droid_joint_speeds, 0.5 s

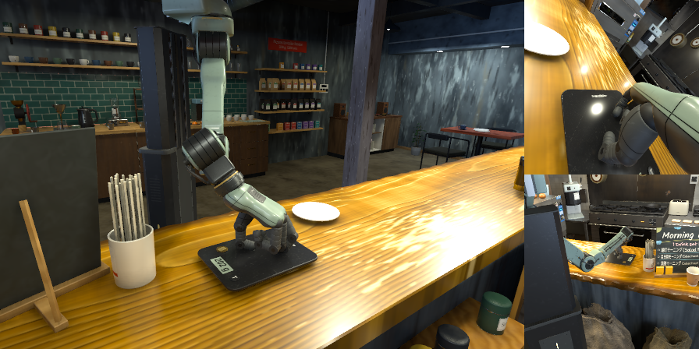R joints 72 33 76 35 -95 -64, 386 -540 16, 0 0 -100, 100 0 0, 21, tips 22 28 129, 23 85 130, 8 53 90, -13 48 80. Torso joints 774. Camera 502 -1134 373, -20 94 -28, 98 21 2

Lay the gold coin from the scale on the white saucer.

[0.08, -0.06, 0.40, -0.08, -0.12, 0.43, 0.81, 0.000, 0.000, 0.000, 0.000, 0.000, 0.000, 0.000, 0.000, 0.000, 0.000, 0.000, 0.000, 0.000]
